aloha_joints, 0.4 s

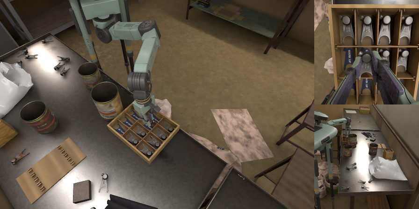R joints -38 112 95 70 76 89 -60, 867 32 86, 13 7 -99, 47 -88 0, 21. Torso joints 609. Base. Camera 1289 -87 840, -53 20 -82, 37 93 -1
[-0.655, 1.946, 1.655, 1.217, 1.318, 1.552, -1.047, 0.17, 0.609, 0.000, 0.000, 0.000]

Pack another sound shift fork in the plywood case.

[-0.670, 1.906, 1.680, 1.260, 1.345, 1.500, -1.070, 0.13, 0.609, 0.000, 0.000, 0.000]
